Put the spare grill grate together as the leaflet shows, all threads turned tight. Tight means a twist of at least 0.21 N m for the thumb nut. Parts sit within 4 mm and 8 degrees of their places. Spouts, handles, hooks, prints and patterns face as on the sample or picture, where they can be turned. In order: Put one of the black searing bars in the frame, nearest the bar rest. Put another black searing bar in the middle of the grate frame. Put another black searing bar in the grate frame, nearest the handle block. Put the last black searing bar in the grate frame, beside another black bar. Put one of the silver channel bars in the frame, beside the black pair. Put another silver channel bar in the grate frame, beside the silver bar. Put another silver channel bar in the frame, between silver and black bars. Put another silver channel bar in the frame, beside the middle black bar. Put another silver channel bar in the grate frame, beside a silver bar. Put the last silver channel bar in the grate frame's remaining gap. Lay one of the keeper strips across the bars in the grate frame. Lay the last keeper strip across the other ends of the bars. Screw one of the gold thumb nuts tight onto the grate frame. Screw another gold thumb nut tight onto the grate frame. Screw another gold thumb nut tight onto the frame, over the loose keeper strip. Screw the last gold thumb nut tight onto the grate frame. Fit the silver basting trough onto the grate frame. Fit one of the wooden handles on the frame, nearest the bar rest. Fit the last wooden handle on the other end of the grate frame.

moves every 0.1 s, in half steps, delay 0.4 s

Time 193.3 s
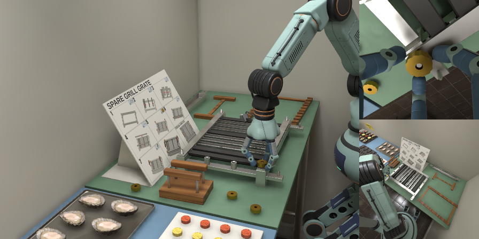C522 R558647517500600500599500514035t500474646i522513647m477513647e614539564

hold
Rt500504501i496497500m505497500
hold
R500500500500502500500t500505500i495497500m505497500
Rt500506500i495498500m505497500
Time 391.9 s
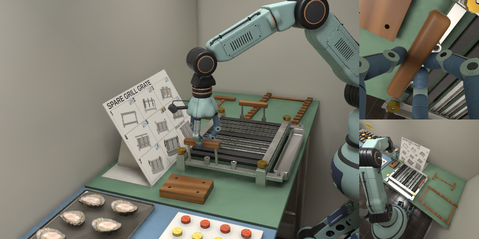C522 R516630532499600500541500591016t500477647i511507644m491507644e595538553

hold
hold
hold
hold
R508500491499500502500
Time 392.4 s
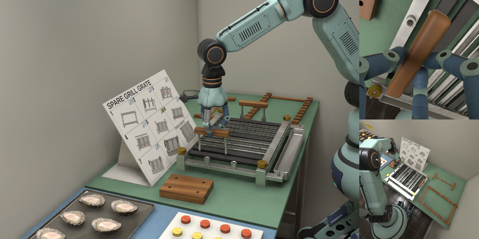C522 R522628540500600500542500591016t500477647i511507644m491507644e601534556

R516502480
R524502473497502503500
R524502473497502503500
R519506480497502503500
R513510487
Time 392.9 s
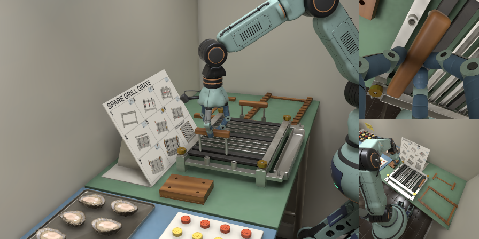C522 R524628537499600500542500591016t500477647i511507644m491507644e602533556

R505506494
hold
hold
hold
R500502500500500503500
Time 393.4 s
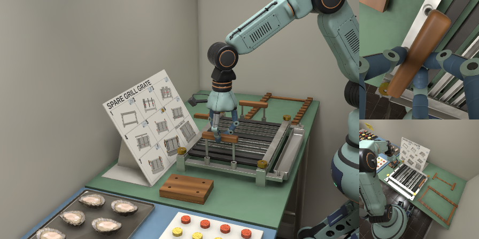C522 R528630533497600498543503590016t500477647i510507644m491507644e605531555

R501504498
R501504498499498502500
R500508500
R500510500500500500500
R500510500
R500510500
R500510500
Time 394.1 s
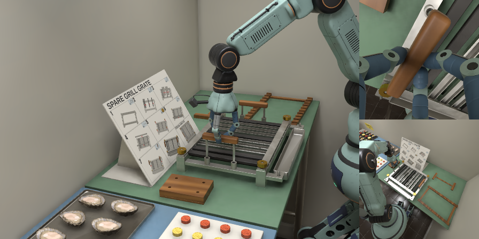C522 R528631532496600498542504591016t500477647i510507644m491507644e605531555

R500508500
R502508501
R502510501
R500510500
R500510500
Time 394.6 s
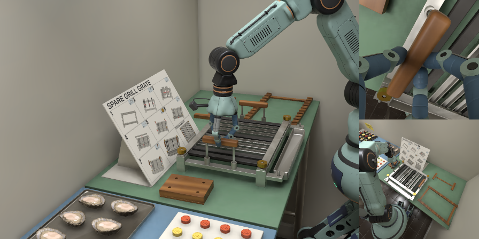C522 R528634532496600498543503590016t500477647i511507644m491507644e604532555

R500508500
R500506500
R500502500
hold
hold
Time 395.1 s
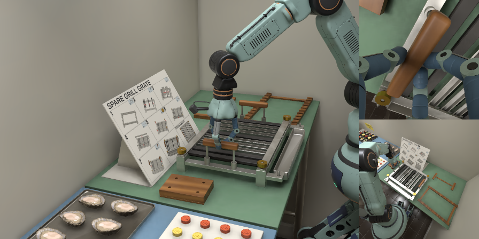C522 R528637532496600498543504590016t500477647i511507644m491507644e603532555

Rt500508497i501497500m500496499
Rt500500499i499500500m501500500
Rt500498500i502501500m498501500
Rt500496500i504502500m496502500
Rt500491500i513506501m486506501
Ri514506502m484507502
Rt500498499m488505502
Rt500502500i506503502
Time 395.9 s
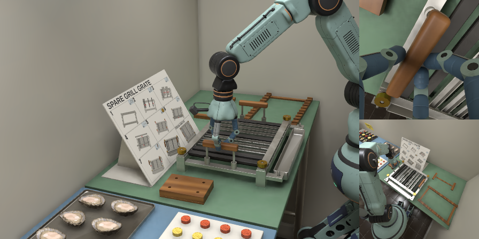C522 R528637533496600498543504590020t500473647i512509644m490509644e603532555

Rm497501501
Rt500501500
R500492500
R500484500
R500480500
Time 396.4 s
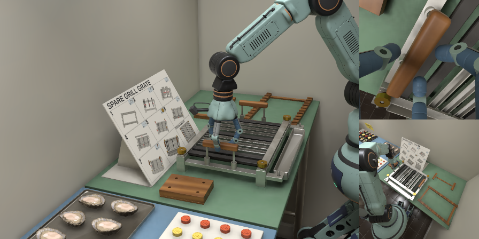C522 R528637532496600498543503590044t500469647i526515646m475515646e603532555

R500478500
R500466500
R500450500
R500432500
R498422499
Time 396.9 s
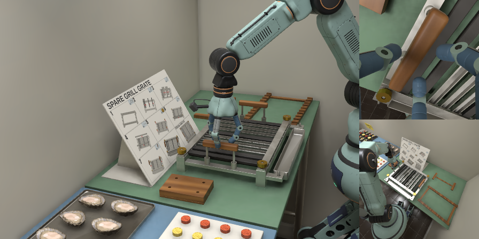C522 R528633533496600498543504590045t500469647i526515647m474515646e605531555

R500424500
R500434500
R500450500
R500468500
R500484500
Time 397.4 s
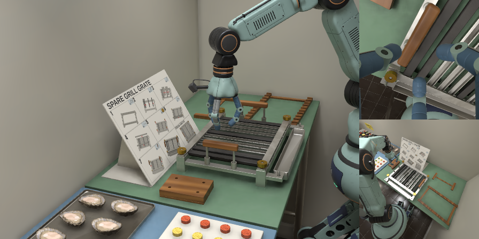C522 R528615533496600498543504590045t500469647i526515647m474515646e611528556

hold
hold
hold
hold
hold
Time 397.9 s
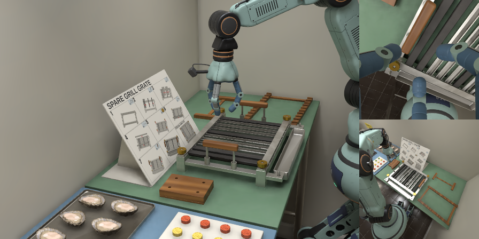C522 R528607533496600498543504590045t500469647i526515647m474515646e612527557

R497502500
hold
hold
hold
hold
hold
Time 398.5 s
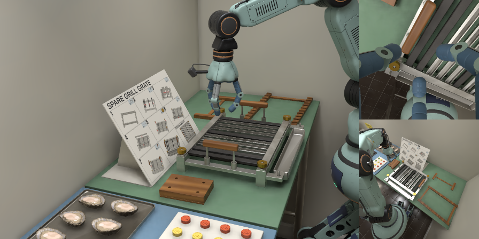C522 R528607533496600498543503590045t500469647i526515647m474515646e612527557

hold
hold
hold
hold
hold
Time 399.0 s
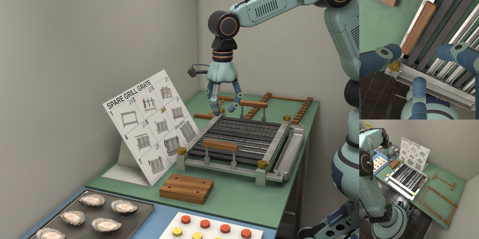C522 R528607533496600498543503590045t500469647i526515647m474515646e612527557

hold
hold
hold
hold
hold
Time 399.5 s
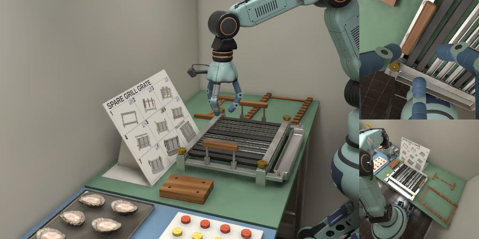C522 R528607533496600498543503590045t500469647i526515647m474515646e612527557

done
